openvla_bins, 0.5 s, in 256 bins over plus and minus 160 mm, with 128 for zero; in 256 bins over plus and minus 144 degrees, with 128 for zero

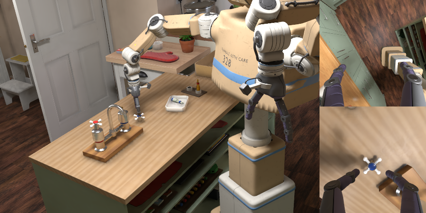R -116 17 2078, 10 89 45, 18 43 -89, 62, tips 0 -40 146, 0 39 146. L 281 49 1016, 8 89 44, -48 -35 80, 126, tips 0 75 146, 0 -74 147. Base. Camera 1015, -10 -89 -45

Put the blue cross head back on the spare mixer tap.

130 138 133 128 128 128 105 128 132 128 128 124 128 128 128 128 128 128 128 255 128 128 128 128 128 128 128 128 128
